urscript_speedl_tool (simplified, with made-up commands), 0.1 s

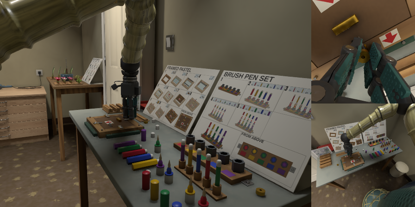R -112 272 1048, 0 100 1, 32 0 95, 16. Camera 1124, 0 21 98, 100 -2 0

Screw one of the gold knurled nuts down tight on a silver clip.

speedl(in_tool([0.000, 0.000, 0.000, 0.04, 0.01, 2.13]), a=5)
rq_move(255)
